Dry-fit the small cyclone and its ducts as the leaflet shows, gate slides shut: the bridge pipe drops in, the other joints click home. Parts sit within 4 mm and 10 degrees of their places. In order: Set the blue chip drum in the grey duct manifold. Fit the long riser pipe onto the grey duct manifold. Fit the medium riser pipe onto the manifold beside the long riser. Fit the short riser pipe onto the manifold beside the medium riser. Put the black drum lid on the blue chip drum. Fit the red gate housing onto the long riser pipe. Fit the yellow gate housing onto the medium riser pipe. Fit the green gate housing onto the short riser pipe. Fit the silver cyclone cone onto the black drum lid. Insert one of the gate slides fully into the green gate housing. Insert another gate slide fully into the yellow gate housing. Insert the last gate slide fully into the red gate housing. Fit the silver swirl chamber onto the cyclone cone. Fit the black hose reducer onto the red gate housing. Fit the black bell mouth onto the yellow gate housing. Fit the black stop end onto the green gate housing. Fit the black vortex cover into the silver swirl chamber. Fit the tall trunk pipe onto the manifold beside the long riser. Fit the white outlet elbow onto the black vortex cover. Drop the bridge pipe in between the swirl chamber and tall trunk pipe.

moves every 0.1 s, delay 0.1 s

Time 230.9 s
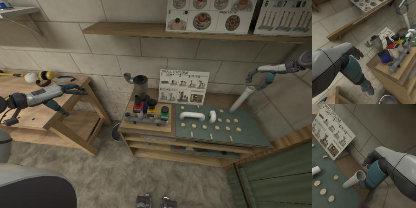C549 R665611389500600500472500596061t521517653i530599655m506599654e666545253 L391604343525591534447542427119t521514652i530370654m506370654e360623210

R500515499t500506500i500495500m500495500
R500513500t500509500i500491500m500492500
R500508500t500511500i500490500m500490500
Rt500501500i500499500m500498500
Rt500507499i500495499m500498500
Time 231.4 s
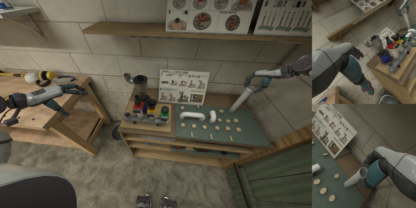C549 R665618388500600500472500596045t522526653i530590655m506591654e666547253 L391604343525591534447542427119t521514652i530370654m506370654e360623210

Rt501520495i500486496m500495498
Rt503534490i499476494m500488497
Rt504534490i499476494m500489497
Ri499475493m500489497
Rt504534489
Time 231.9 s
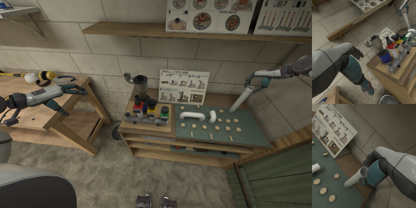C549 R665618388500600500472500596038t521530652i530588654m505588654e666547253 L391604343525591534447542427119t521514652i530370654m506370654e360623210

R500498500e500496501
R500490500e500493500
R498481500
R489473498
R477470496
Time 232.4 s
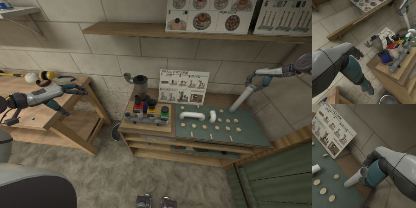C549 R665614389500600501472499596038t521530653i530588654m505588654e666546253 L391604343524591534447542427119t521514652i530370654m506370654e360623210

R464469496500499500500
R455471496500498500500t504533490i499476494m501490497
R449477496499497500500e500491499
R447479497499497501500e499491503
R447480497500497501500t504530491i500478494e499492504
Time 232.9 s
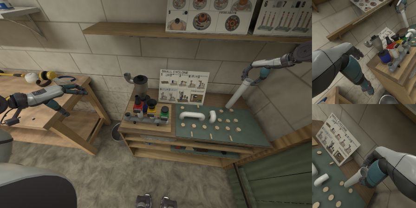C549 R646600387501600501469500595038t521530653i530588655m505588654e667542250 L391605343525591534447542427119t521514652i530370654m506370654e361624211

R447481496500497500500t504528492i500479494m501491498e499494505
R447479496500497500500t504527493i499480495m501492498e498493507
R447479496500497501500t503526493i499481495e496493511
R447480496499497501500e495493513
R447481496499497501500t503525493i499482495m500493498e494493516
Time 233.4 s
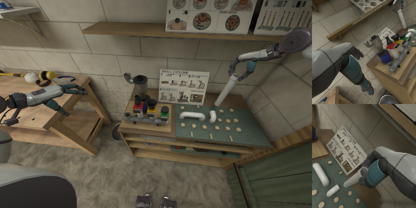C549 R618590384501600501465500594038t521529653i530588655m506588654e666538253 L391604343524591534447542427119t521514652i530370654m506370654e360623211

R447481497500497500500e494492517
R447480497500497500500t504528492i499480494m500492497e493491518
R447480496500497501500e491491520
R447479496500497501500t504530491i499478494m501491497e490489521
R447481496500497500500t504532490e488489524
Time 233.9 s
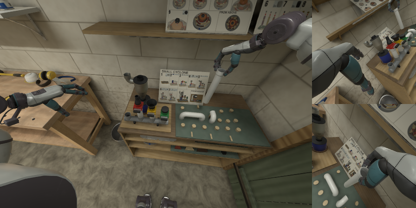C549 R591580382500600500460500592038t522529653i530588654m506588654e662533262 L391604343524591534447542427119t521514652i530370654m506370654e360623210

R446482496499496500500i499477494m501491497e487489526
R447479497500497501500e485488526
R447480496500497501500e484487527
R447479496500497500500e482486528
R447480496500497500500e480486529
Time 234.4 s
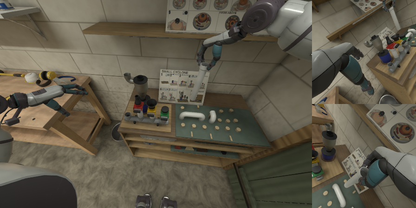C549 R563570380500600500455500589038t522530653i530588655m506588654e655527275 L391604343524591534447542427119t521514652i530370654m506370654e360623211

R447479496500497501500t503531491i499478494e477485529
R447481496500497501500e476484529
R447481496500497500500e474484529
R447480496500497500500t503529491i499479494e472484529
R447478496500497500500e470482528
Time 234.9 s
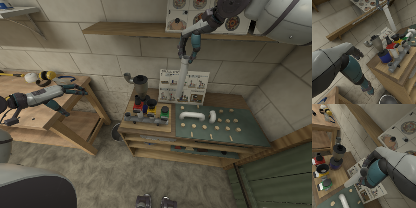C549 R535560378500600500450500587038t521529653i530588655m506588654e643519291 L391604343524591534447542427119t521514652i530370654m506370654e360623210

R447481496500497501500e468483528
R447480496501497501500e467483526
R447479496501497500500e464482525
R447480496500497500500e462483524
R447482496500497501500e461483523
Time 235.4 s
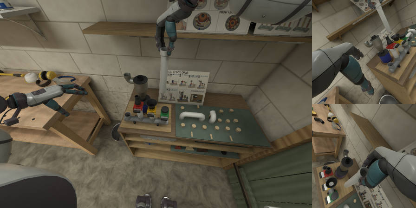C549 R508549376500600500446500584038t521529653i530588655m506588654e626510305 L391604343524591534447542427119t521514652i530370654m506370654e360623210

R446483496500497501500
R446485496500497500500
R445489496501497500500
R445497496501496500500e456491518
R446509495500496501500e458496517
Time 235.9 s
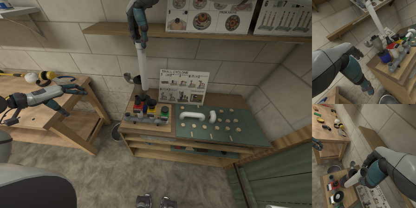C549 R480541374500600500442500581038t521529653i530588655m506588654e604502317 L391604343524591534447542427119t521514652i530370654m506370654e360623210

R450518495500497501500e462501516
R460534493500498501500
R471544492501498501500
R480550491e487520511
R485553490e489520509
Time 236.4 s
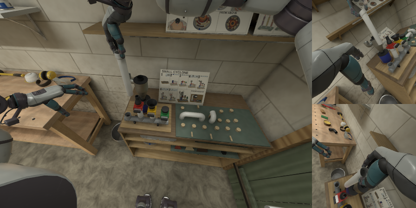C549 R456554371500600500437500578038t521529653i530588655m506588654e587505325 L391605343525591534447542427119t521514652i530370654m506370654e361623210

R486553489e489522509
R485552490e488524509
R485553491
R486548491500500500500
R492529495
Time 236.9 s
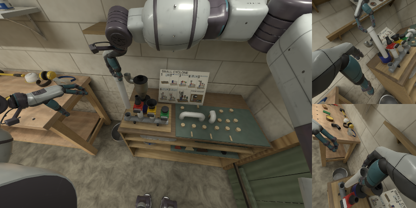C549 R448582366500600500437500578038t521529653i530588655m506588654e580517330 L391605343524591534447542427119t521514652i530370654m506370654e361623211

R498510498
hold
hold
hold
hold
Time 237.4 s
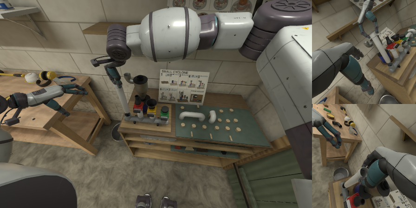C549 R446589365500600500437500578038t521529653i530588655m506588654e578522332 L391604343524591534447542427119t521514652i530370654m506370654e360624211

R497509499
R495517497e494506503
R496515497
hold
hold
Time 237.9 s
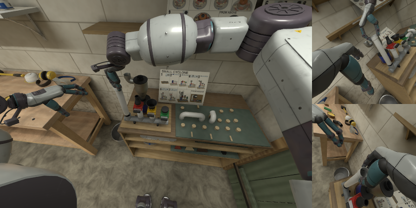C549 R445594364500600500437500578038t521529653i530588655m506588654e576524332 L391604343525591534447542427119t521514652i530370654m506370654e360623210

hold
hold
R500500500
R500502500
R502506499
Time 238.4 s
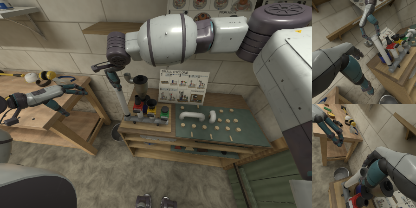C549 R445594364500600500437500578038t521529653i530588655m506588654e577523332 L391604343524591534447542427119t521514652i530370654m506370654e360623210

R503509498
R502509499
R501509500
R500510500
R500512500
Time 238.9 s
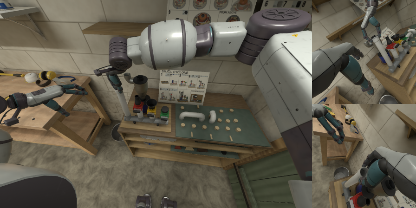C549 R446598364500600500437500578038t521529653i530588655m506588654e577526332 L391604343525591534447542427119t521514652i530370654m506370654e360623210

R500512500
R500513500
R500514499e497505501
R500516499t503531491i500478494m500492498
Rt504534490i500477494m500490498
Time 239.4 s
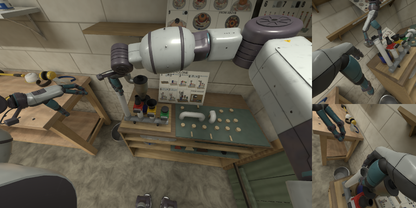C549 R445602364499600501437499578038t521529652i529588654m506587653e577529333 L391604343524591534447542427119t521514652i530370654m506370654e360623211

R500514500499500499500t504534489m500490497
Ri499477493
hold
R500510500
R500505500
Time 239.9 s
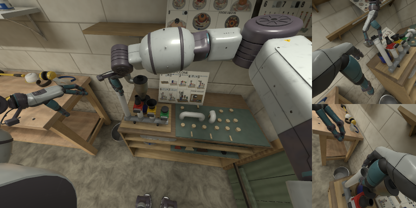C549 R445603364499600501437499578037t521529652i530587654m505587653e576529333 L391605343524591534447542427119t521514652i530370654m506370654e360624211

R500501500
R500497500
R500495500
hold
hold
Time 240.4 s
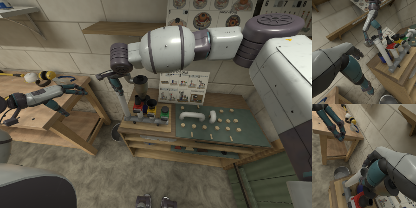C549 R446602363500600500437500578038t521529653i529587654m505587653e577528332 L391604342525591534447542427119t521514652i530370654m506370654e360623210

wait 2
R500497499t502518496i500489498m501495499
R500498499t500501500i500499500m500499500
R501499499t500499500i500501500m500501500
R500501499
Rt500500499i500501500m500501500
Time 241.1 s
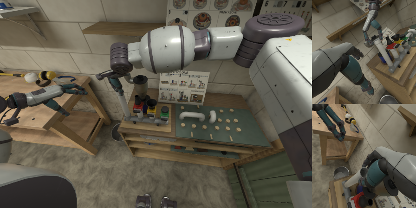C549 R446601364500600501437499578041t521527653i530589654m505588654e577528333 L391604343525591534447542427119t521514652i530370654m506370654e360623210

Rt500499500
R501502500t500495500i500504500m500505500
R501500500
R500490500t500494500i500507500m501507500
R502478500t500497500i500504500m501503500e502485497
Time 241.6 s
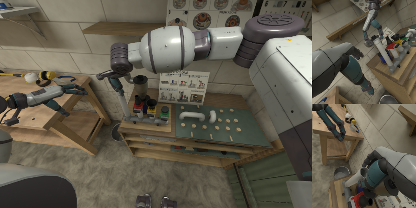C549 R446601363500600500437500578050t521522653i530593654m505594654e577529333 L391604343525591534447542427119t521514652i530370654m506370654e360623210

R512468500500498500500i500501500e514479493
R525466500500497500500e527479490
R541476499500495500500e542488486
R552489500499493500500e552497483
R557499501499492500500e555504479
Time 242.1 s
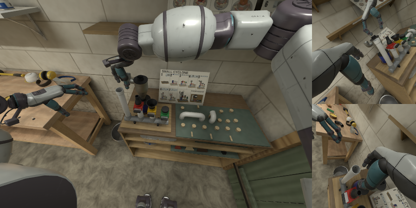C549 R458588364500600501433499574055t521520653i530596654m506596654e588520329 L391605343525591534447542427119t521514652i530370654m506370654e361624211

R557507501499493500500e554509478
R555512500500493500500e551511476
R553519499499493499500e548515475
R552520500499493499500e544515474
R551521501499493500500e542515473
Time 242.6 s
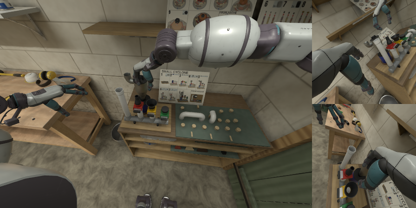C549 R486593364500600501424500565055t521520653i530595654m506596654e615525317 L391604343525591535447542427119t521514652i530370654m506370654e361624211

R552525500499493500500e540516472
R552524500500493500500e537516471
R551522501500493500500e535514470
R551524500499494499500e531515470
R551524500499494499500e529515470
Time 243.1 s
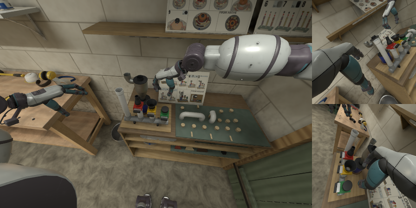C549 R513605363499600501416499554055t521520653i530595654m506596654e635533302 L391604343525591534447542427119t521514652i530370654m506370654e361623210

R551522501500493500500e527514469
R551526500499493500500e525516471
R551523500500493500500e522514471
R551524500500493499500
R551522500500493499500
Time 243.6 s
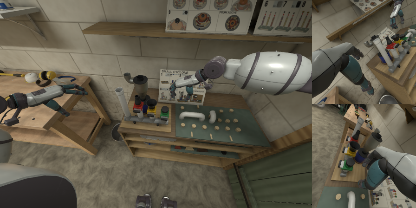C549 R540617364499600501410499543055t521520653i530595654m506596654e650541285 L391604343525591534447542427119t521514652i530370654m506370654e361624210

R551524500499494499500
R551524500499494500500e513512477
R551523501500493500500e511510479
R551523501500493499500e509510481
R551524500499493499500e508510483
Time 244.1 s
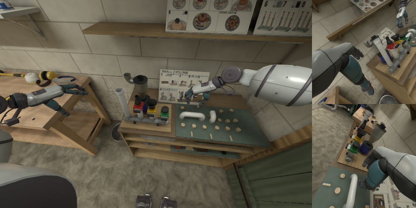C549 R566629364499600501405499532055t521520653i530595654m506596654e658548272 L391604343525591534447542427119t521514652i530370654m506370654e361624211

R551523500499493499500e507509485
R551524500500493499500e505509487
R551523500500494499500e504509489
R551523500500494500500e503508491
R551525499499493499500e501509496
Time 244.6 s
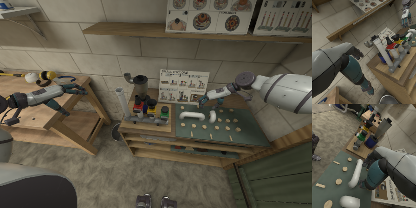C549 R593641364500600501402500520055t521520653i530595654m506596654e661554264 L391604343525591534447542427119t521514652i530370654m506370654e361624211

R548524500500494499500e500509498
R541526501500495499500e498510502
R527527500499496499500e497510504
R512522501e496508505
R503514500
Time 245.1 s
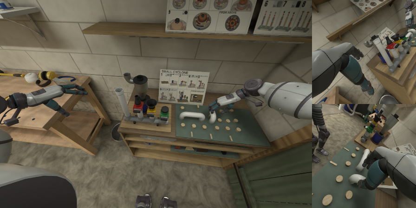C549 R613654363499600500401499511055t521520653i530595654m506596654e660559263 L391604343524591534447542427119t521514652i530370654m506370654e360623210

hold
hold
hold
R499507499
R499515499
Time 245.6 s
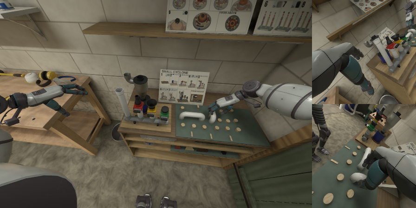C549 R613657364500600500401500511055t521520653i530595654m506596654e660560265 L391604343525591534447542427119t521514652i530370654m506370654e361624211

R499520499
R499519500
R499519500
R500520499t500502500i500499500m500499500
R500518500t500505500i500495500m500496500e497506504
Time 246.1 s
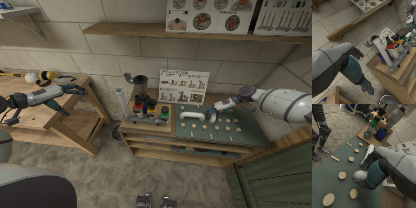C549 R613667363500600500401500511055t521520653i530595654m506596654e658565266 L391604343524591534447542427119t521514652i530370654m506370654e361623211

R500517499t500508500i500492500m500492500e497504504
R500510500t500510500i500490500m500490500
Rt500510500i500490500m500489500
Ri500495500m500496500
Rt500496500i500501500m500496500
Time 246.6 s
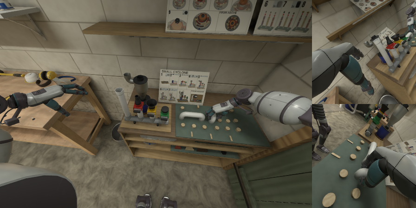C549 R613672363500600500401500511034t521530653i530585655m506584654e657567268 L391604343524591534447542427119t521514652i530370654m506370654e361623211

Rt501511498i500491498m500498499
Rt503526493i500482495m500493497
Rt504537488i499476492m500490496
Ri499477492
R500498500t504536488i499475492m501488496
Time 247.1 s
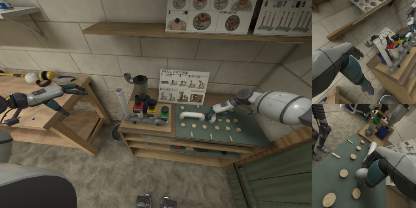C549 R613672363500600500401500511031t521532653i530584654m505583654e657567268 L391604343525591534447542427119t521514652i530370654m506370654e361623211

R500490501t504535488
R499481501
R497470501501501500500t504533489i500477493m501490497
R491463502500503500500t503531490i500478493
R479460505500507500500t503529491i499479494m500491497e506481495
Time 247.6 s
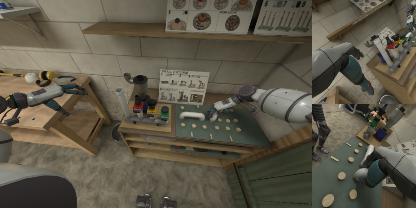C549 R612663363500600501401500512031t521532653i530583655m506583654e659564266 L391604343525591534447542427119t521514652i530370654m506370654e360623210

R467462507500511500500t503527492i499481494e504481498
R459464510500513501500t503526492m500492497e502483500
R457465510500513501500t502524493i499482495
R456467510500514501500i499483495
R456467510500514501500
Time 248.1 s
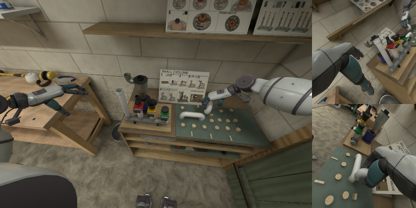C549 R594644368501600500405501532031t521531653i530584655m505583654e661555265 L391605343525591534447542427119t521514652i530370654m506370654e361624211

R456466510500514501500i500482495e497483511
R456466510500514500500t503526492i500481494e495480514
R456466510501514500500e494480515
R455466511501514501500e492481517
R455467510500514501500t503528492i499480494m501491497
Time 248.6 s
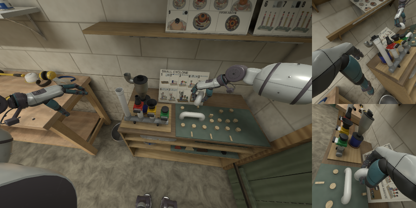C549 R571626373501600500417500555031t521531653i531583655m506583654e658546271 L391604343524591534447542427119t521514652i530370654m506370654e361623211

R456467510500515500500t503529491
R455467511501515500500i499479494
R454469511501515501500e481481527
R453471511500515501500e478481530
R452472511500515500500e475482532
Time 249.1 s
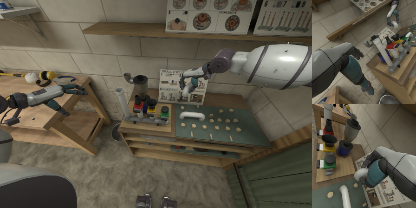C549 R547610379500600500434500575031t521531653i531583655m506583654e651537284 L391604343524591534447542427119t521514652i530370654m506370654e360624211

R451475510500516500500t503527492i498481494e471485535
R450474511501516500500e467484535
R450476512501516500500e463485536
R449478512500516500500t503526493m500492497e459485536
R449481511500516500500e455486536
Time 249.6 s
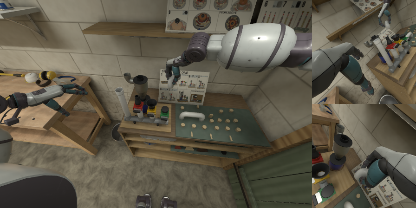C549 R522597385500600500458500591031t521531653i530583655m506583654e635528302 L391604343524591534447542427119t521514652i530370654m506370654e360623211

R448479512501516500500e452484535
R448480511501517500500e448484533
R449480511500517500500e445485531
R449478511500516499500e442483527
R449481511500516499500e440485525
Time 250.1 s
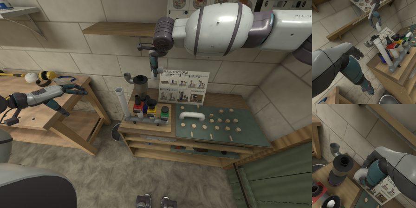C549 R495586391499600500487500599031t521531653i529583655m506583654e609520319 L391604343524591534447542427119t521514652i530370654m506370654e360623211

R450485511500516500500e439487522
R454490510501515500500
R469502507501510499500
R486514503
R498514501500501500500
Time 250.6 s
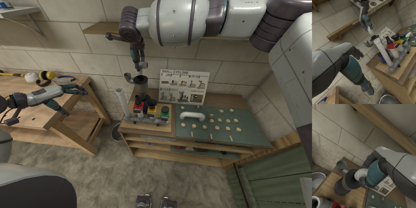C549 R474582395500600500511500599031t521531653i529583655m506583654e582515329 L391605343525591534447542427119t521514652i530370654m506370654e361623210

hold
R502499500
hold
hold
hold
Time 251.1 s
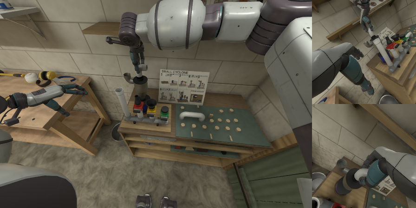C549 R474585395500600500511500599031t521531653i529583655m506583654e580517330 L391604343524591534447542427119t521514652i530370654m506370654e360623211

R502503502500499501500
R503507502500498502500
R503509502500498502500
R501507501
R500506500
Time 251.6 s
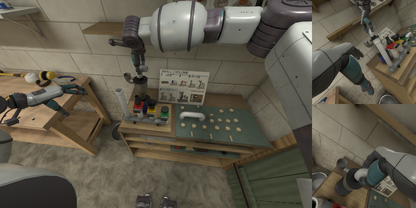C549 R474587396498600500509500600031t521531653i529583655m506583654e582519330 L391604343524591534447542427119t521514652i530370654m506370654e360623210

R499507500e500501500
R500510500500499500500e500502500
R500511500
R500512500
R500512500
